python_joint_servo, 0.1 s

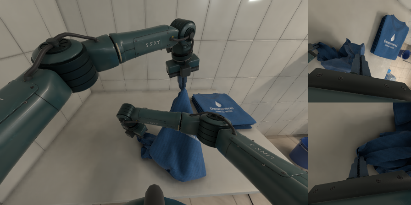R joints 71 -6 -87 70 -124 91 105, 483 80 836, 23 -13 -97, -49 -87 0, 3. L joints 108 -7 -91 53 -80 81 -110, 550 -121 1099, 24 -20 -95, 13 -96 24, 4. Torso joints 377. Base. Head 0 36. Camera 117 0 1320, 81 0 -59, 0 -100 0
right.servo_j([1.247, -0.098, -1.524, 1.215, -2.156, 1.596, 1.825])
right.gripper.move(0.003)
left.servo_j([1.893, -0.127, -1.590, 0.921, -1.398, 1.417, -1.914])
left.gripper.move(0.004)
torso.move(0.377)
base.move(0.000, 0.000, 0.000)
head.move(0.001, 0.629)

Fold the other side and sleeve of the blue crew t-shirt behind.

right.servo_j([1.259, -0.051, -1.515, 1.309, -2.157, 1.604, 1.834])
right.gripper.move(0.000)
left.servo_j([1.901, -0.126, -1.581, 0.904, -1.392, 1.425, -1.921])
left.gripper.move(0.001)
head.move(0.003, 0.629)
